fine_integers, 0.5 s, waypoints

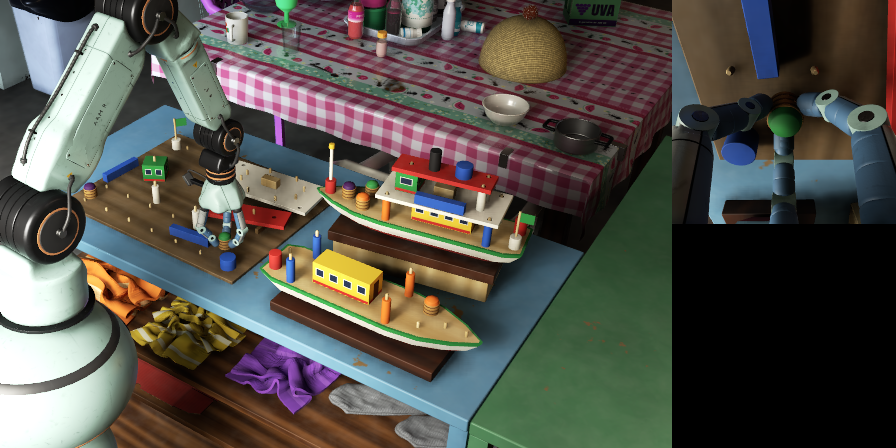R 416 -25 36, 0 0 -100, 86 -51 0, 24, tips 0 -19 147, 18 10 147, -17 10 146. Base. Camera -726 -1010 1124, 70 43 -57, 54 -84 3
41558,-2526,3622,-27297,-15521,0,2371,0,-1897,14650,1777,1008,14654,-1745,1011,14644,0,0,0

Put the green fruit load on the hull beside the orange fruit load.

40007,-17579,14543,-27296,-15527,-48,993,0,-1049,14275,646,360,14076,-624,385,14078,-4,-3,0
